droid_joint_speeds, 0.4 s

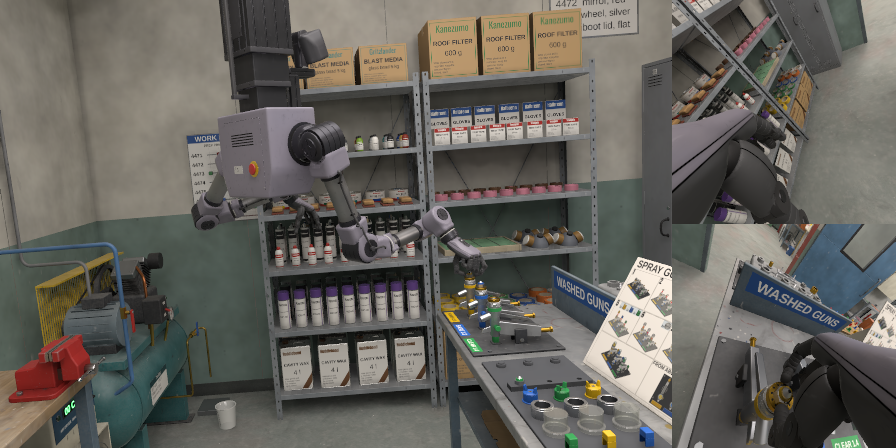R joints 16 -2 82 -34 -84 68, 519 -349 140, -1 3 -100, 37 -93 -3, 14, tips 15 27 109, 23 67 110, 5 45 63, -12 43 56, -28 40 51. L joints -15 48 137 28 -76 34, 401 362 283, 0 0 -100, -100 0 0, 96, tips 15 12 123, 26 -105 124, 5 -106 125, -16 -106 122, -40 -102 103. Torso joints 654. Base. Camera -949 -1427 583, 64 76 -13, 76 -65 -8

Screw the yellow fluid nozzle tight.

[-0.28, 0.38, 0.50, 1.19, 0.53, -1.84, 0.86, 0.000, 0.000, 0.000, 0.000, 0.000, 0.000, 0.000, 0.000, 0.018, 0.000, -0.005, 0.016, 0.001, -0.002, 0.012, 0.00, 0.00, 0.00, 0.00, 0.00, 0.00, 0.00, 0.000, 0.000, 0.000, 0.000, 0.000, 0.000, 0.000, 0.000, 0.000, 0.000, 0.000, 0.000, 0.000, 0.000, 0.000, 0.000, 0.000, 0.000, 0.000]
